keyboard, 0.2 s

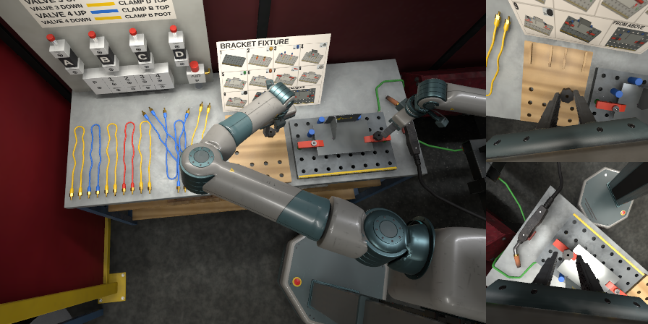R 558 1053 450, 1 100 -1, -80 0 -60, 46. L 122 1084 456, 0 100 1, 92 0 39, 34. Base. Camera 1199, 1 96 29, 100 -2 0

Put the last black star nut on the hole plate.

R> a4 f19 w2 q2 L> d30 r3 s5 q8 x34
